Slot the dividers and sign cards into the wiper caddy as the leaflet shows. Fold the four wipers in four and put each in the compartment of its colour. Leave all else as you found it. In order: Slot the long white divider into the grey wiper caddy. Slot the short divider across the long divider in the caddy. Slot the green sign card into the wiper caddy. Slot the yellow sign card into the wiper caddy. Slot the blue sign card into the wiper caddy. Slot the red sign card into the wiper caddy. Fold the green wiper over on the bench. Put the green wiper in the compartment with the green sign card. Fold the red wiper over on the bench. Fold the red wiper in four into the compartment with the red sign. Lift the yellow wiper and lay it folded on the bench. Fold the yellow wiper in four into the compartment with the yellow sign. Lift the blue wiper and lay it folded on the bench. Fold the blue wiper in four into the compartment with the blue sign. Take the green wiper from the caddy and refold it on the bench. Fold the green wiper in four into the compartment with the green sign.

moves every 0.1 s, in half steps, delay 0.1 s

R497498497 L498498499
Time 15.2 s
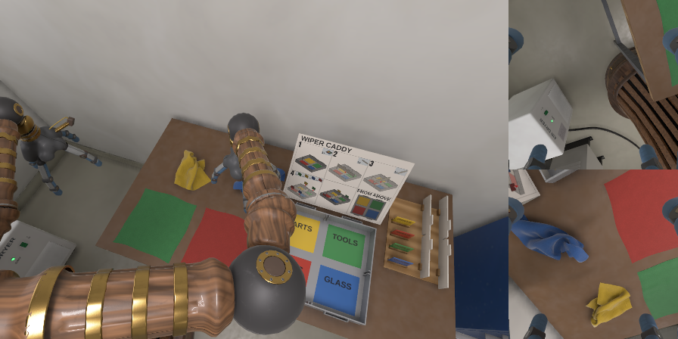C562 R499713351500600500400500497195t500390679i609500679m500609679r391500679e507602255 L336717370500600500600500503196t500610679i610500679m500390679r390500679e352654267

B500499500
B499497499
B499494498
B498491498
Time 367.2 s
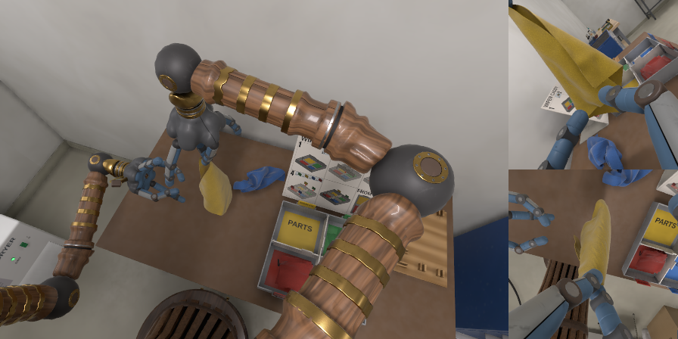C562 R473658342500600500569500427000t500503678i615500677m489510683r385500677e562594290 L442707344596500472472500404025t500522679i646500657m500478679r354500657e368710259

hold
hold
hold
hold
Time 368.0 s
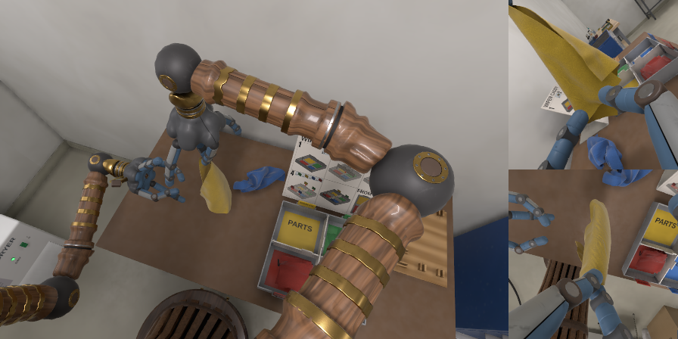C562 R473658342500600500569500427000t500503678i615500677m489510683r385500677e562594290 L442707344596500472472500404025t500522679i646500657m500478679r354500657e368710259

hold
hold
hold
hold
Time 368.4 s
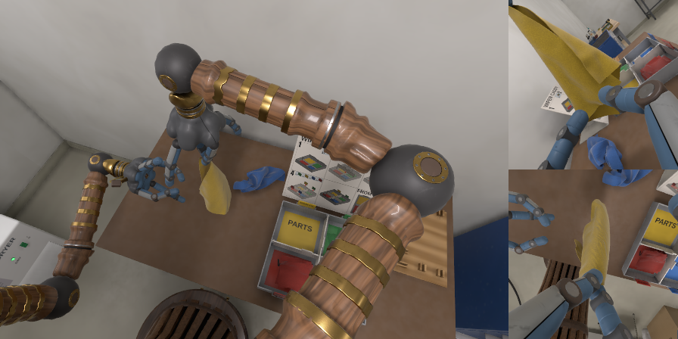C562 R473658342500600500569500427000t500503678i615500677m489510683r385500677e562594290 L442707344596500472472500404025t500522679i646500657m500478679r354500657e368710259

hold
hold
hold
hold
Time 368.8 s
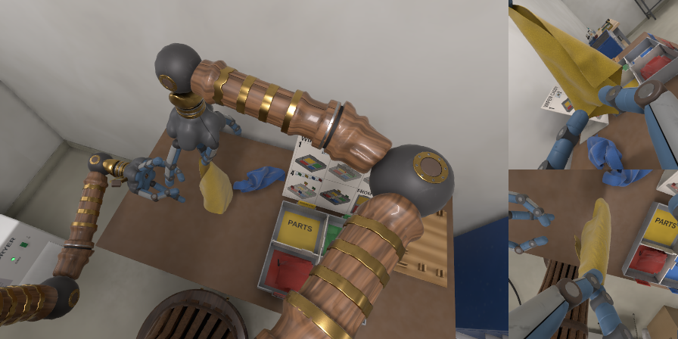C562 R473658342500600500569500427000t500503678i615500677m489510683r385500677e562594290 L442707344596500472472500404025t500522679i646500657m500478679r354500657e368710259

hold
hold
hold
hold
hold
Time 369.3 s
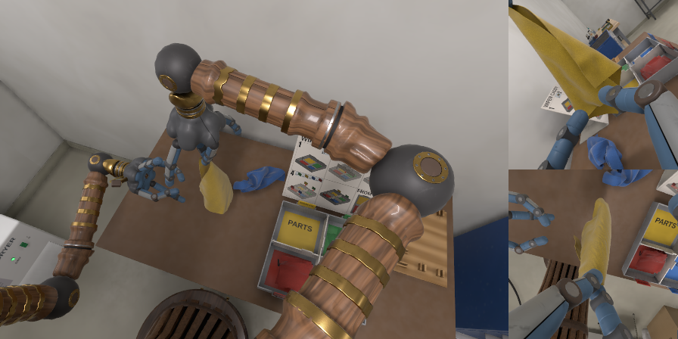C562 R473658342500600500569500427000t500503678i615500677m489510683r385500677e562594290 L442707344596500472472500404025t500522679i646500657m500478679r354500657e368710259

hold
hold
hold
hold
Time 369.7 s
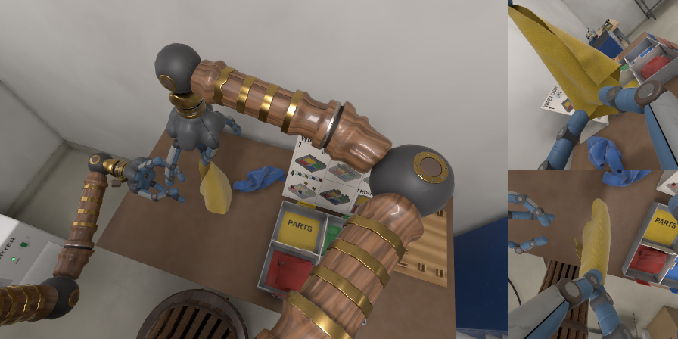C562 R473658342500600500569500427000t500503678i615500677m489510683r385500677e562594290 L442707344596500472472500404025t500522679i646500657m500478679r354500657e368710259

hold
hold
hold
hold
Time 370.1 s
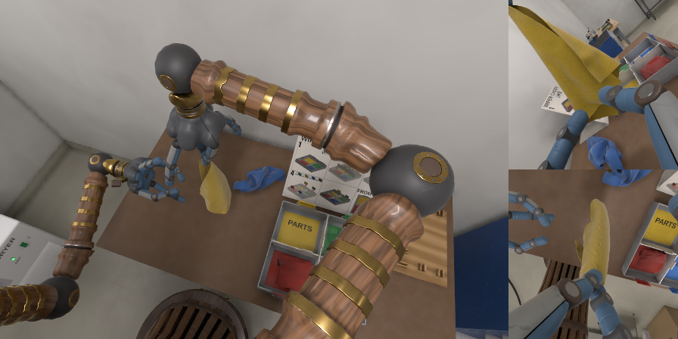C562 R473658342500600500569500427000t500503678i615500677m489510683r385500677e562594290 L442707344596500472472500404025t500522679i646500657m500478679r354500657e368710259

L503500495500504500500
L509500494500506500500
L516500490502508500500
L524500488502512500500e468490532
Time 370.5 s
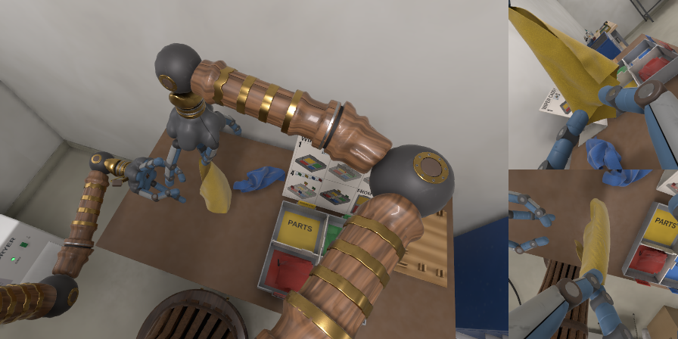C562 R473658342500600500569500427000t500503678i615500677m489510683r385500677e562594290 L443707343595500469469500405025t500522679i646500657m500478679r354500657e367709261

L532500486500518500500e460486546
L533502484500518500500e465486551
L537500483500518500500e476488547
L535500484500514500500e485490541
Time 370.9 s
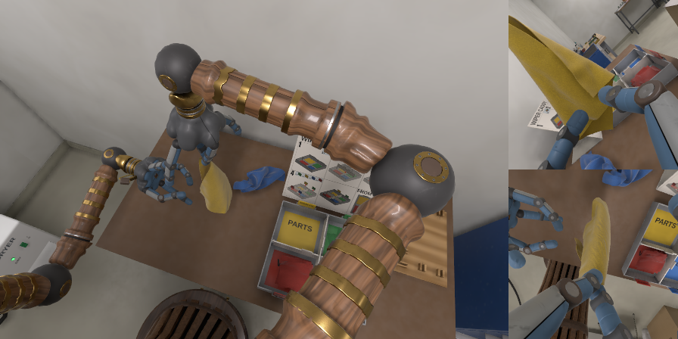C562 R473658342500600500569500427000t500503678i615500677m489510683r385500677e562594290 L451707340590500457457501410025t500522679i646500657m500478679r354500657e360707270

L534498480500508500500
L534498478
L532498478
L525498482
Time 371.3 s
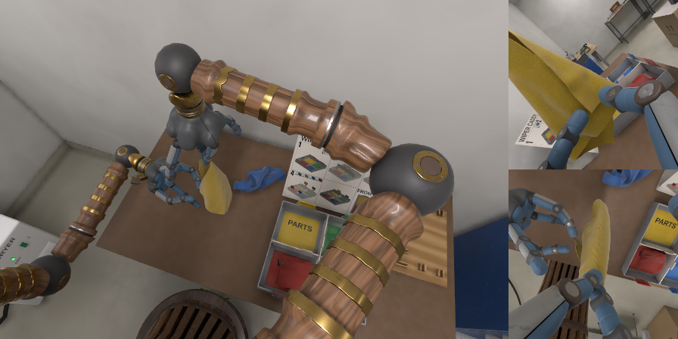C562 R473658342500600500569500427000t500503678i615500677m489510683r385500677e562594290 L459707336587500451452500413025t500522679i646500657m500478679r354500657e361707271

L518498488
L510500491
L503500495
hold
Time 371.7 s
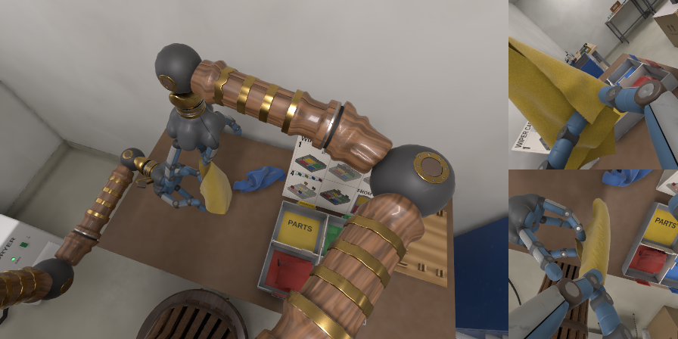C562 R473658342500600500569500427000t500503678i615500677m489510683r385500677e562594290 L462707334588500452452500412025t500522679i646500657m500478679r354500657e363707270

hold
hold
hold
hold
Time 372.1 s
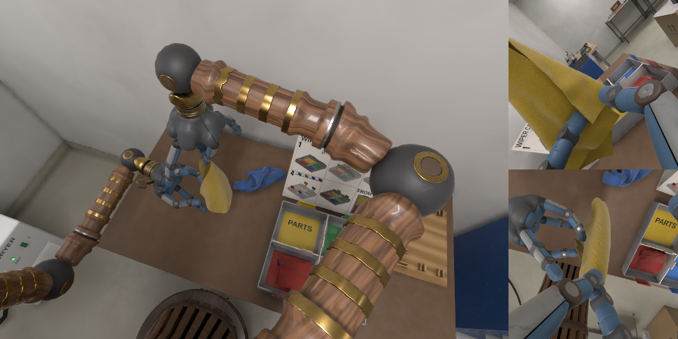C562 R473658342500600500569500427000t500503678i615500677m489510683r385500677e562594290 L462707334588500452452500412025t500522679i646500657m500478679r354500657e363707270

hold
hold
hold
hold
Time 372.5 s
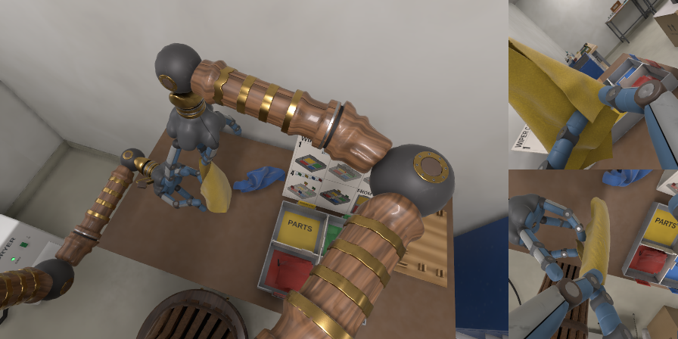C562 R473658342500600500569500427000t500503678i615500677m489510683r385500677e562594290 L462707334588500452452500412025t500522679i646500657m500478679r354500657e363707270

hold
hold
hold
hold
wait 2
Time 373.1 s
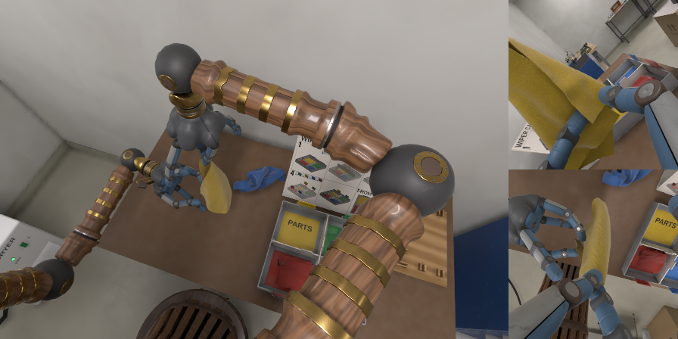C562 R473658342500600500569500427000t500503678i615500677m489510683r385500677e562594290 L462707334588500452452500412025t500522679i646500657m500478679r354500657e363707270

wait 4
Lt500499500
Lt500495500m500505500
Lt500495500
Lt500494500m500505500
Lt500494500m500505500
Lt500494500m500505500
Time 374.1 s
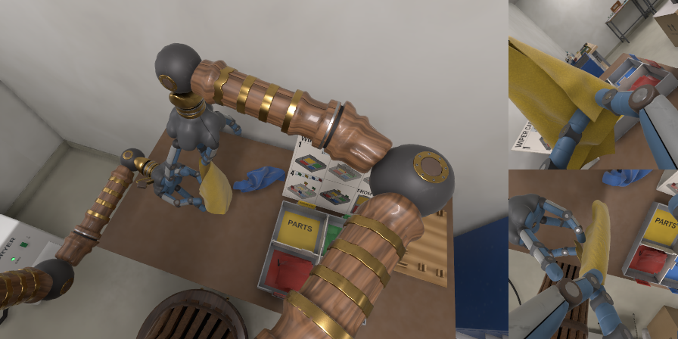C562 R473658342500600500569500427000t500503678i615500677m489510683r385500677e562594290 L462707334588500452452500412012t500515679i646500657m500483679r354500657e363707270

Lt500494500m500505500
Lt500494500m500506500
Lt500494500m500506500
Lt500494500m500506499
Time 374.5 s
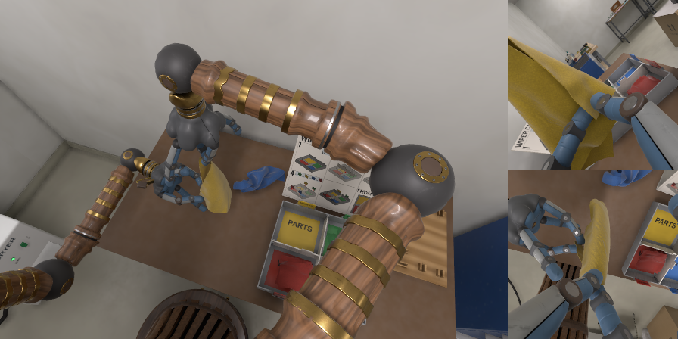C562 R473658342500600500569500427000t500503678i615500677m489510683r385500677e562594290 L462707334588500452452500412001t500509680i646500657m500488680r354500657e363707270

Lt500493500m500509501
hold
Lt500481490i497500502m500524484r503500503
Lt500469481i494500505m500542469r506500505
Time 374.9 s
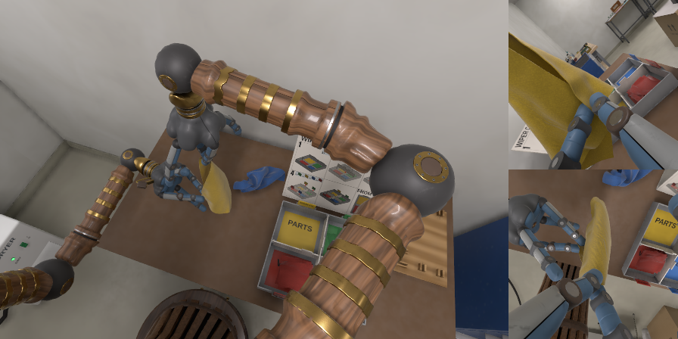C562 R473658342500600500569500427000t500503678i615500677m489510683r385500677e562594290 L462707334588500452452500412000t500507683i645500658m500489684r355500658e363707270

Lt500461474i492500506m500551457r508500506
Li492500506m500553458r508500506
Li492500506r508500506
Lt500465476i492500506r508500505
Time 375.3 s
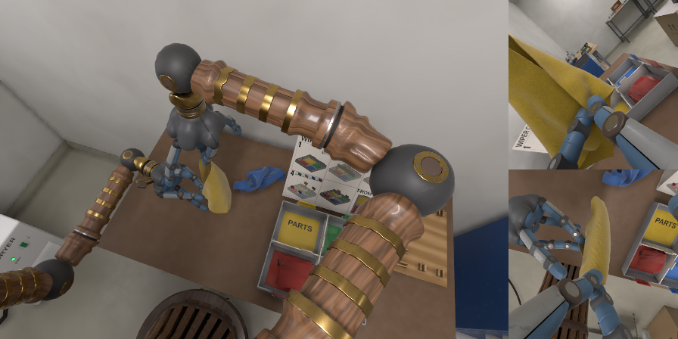C562 R473658342500600500569500427000t500503678i615500677m489510683r385500677e562594290 L462707334588500452452500412000t500504681i636500665m497489683r364500665e363707270

Li492500505r508500505
Li492500505r508500505
Li492500505r507500504
Li492500505r507500504
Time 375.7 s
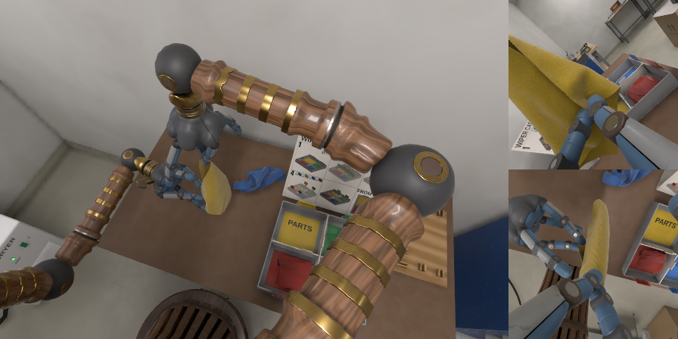C562 R473658342500600500569500427000t500503678i615500677m489510683r385500677e562594290 L462707334588500452452500412000t500504681i626500672m497490683r374500671e363707270

Li491500504r507500504
Li494500503r506500503
Li495500502r506500503
R499500496500504500500 L499500496r505500503
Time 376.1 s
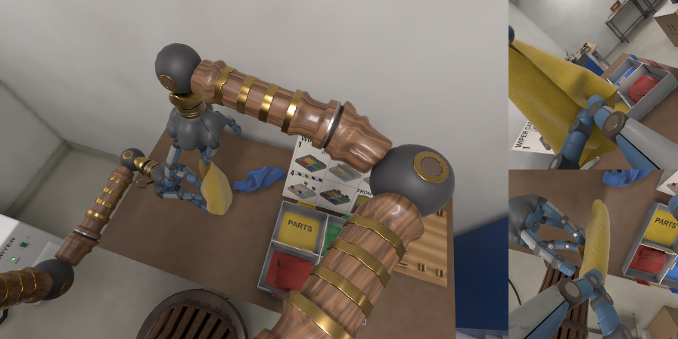C562 R473658342500600500569500427000t500503678i615500677m489510683r385500677e562594290 L462707334588500452452500412000t500504681i618500676m496490683r381500675e363707270

R499502494500510500500 L496500493
R501502494500516500500 L494500491
R501502494500518500500 L494502491
R498502492500518500500 L494502491500500502500
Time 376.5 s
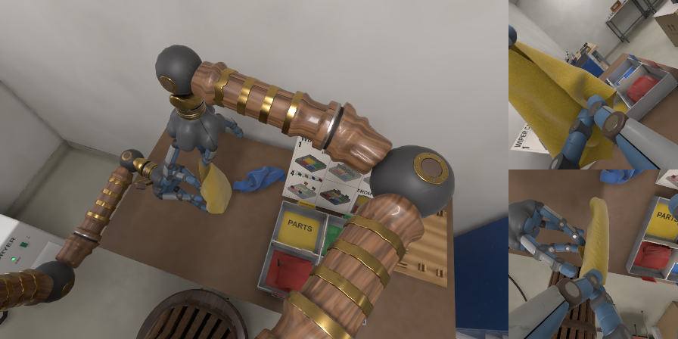C562 R473658341500600499560499420000t500503678i615500677m489510683r385500677e563595289 L461708333588500452452500412000t500504681i616500677m495490683r384500677e364708268

R498504492500520500500 L494502491
R499504494502522500500 L494502493
R501504494502522500500 L492502494
R500504492500522500500 L490500492
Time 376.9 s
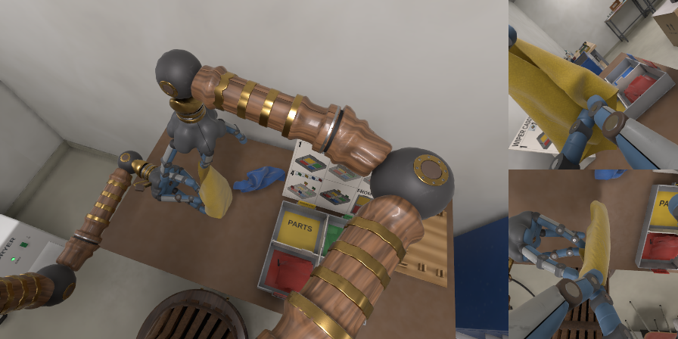C562 R473660341500600500547500412000t500503677i615500677m489510683r385500677e563596289 L460709332588501452452500412000t500504681i616500677m495490683r385500677e365708266

R498504492500524500500e500500500 L490500492500500502500
R498502492500526500500e500498500 L490502492
R498502490500526500500e503500497 L488502493502500501500
R498506490500526500500e500504500 L488502493503500503500
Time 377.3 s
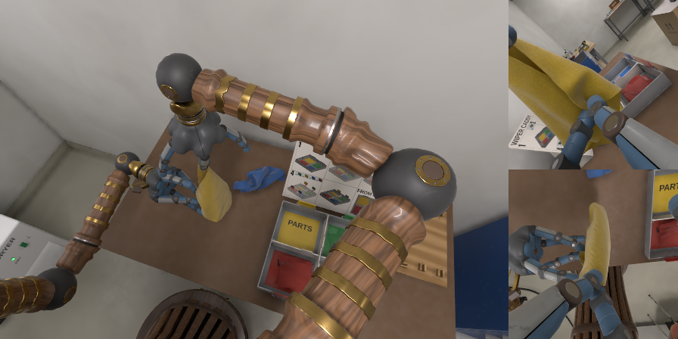C562 R473661339500600500528500404000t500503677i615500677m489510683r385500677e564595289 L458709331588502453453500412000t500503681i616500677m494491682r385500677e366709263

R500504492500526500500e498502500 L488500494501500504500m506549460
R500504492500528500500 L486500495501500504500e494498501
R498506490500530500500 L486502495
R498504492500530500500 L486500495501500504500
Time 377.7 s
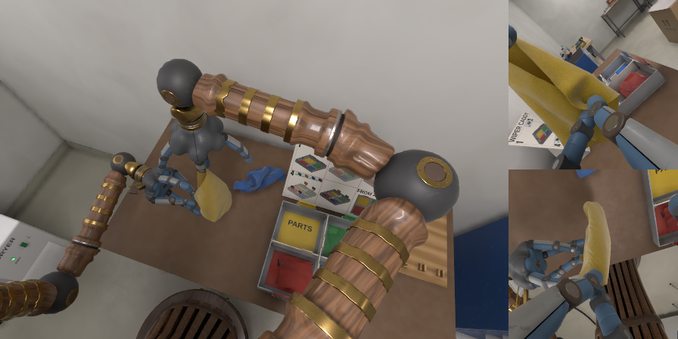C562 R473662338500600500506500400000t500503677i615500677m489510683r385500677e564595288 L455710330588505453453499412000t500503681i616500677m493491682r385500677e367709262

R498508490500530500500 L486502495
R498506490500530500500 L487500497501500504500
R498504490500532500500 L485500497503500505500
R498504490500532500500 L485500497503498505500
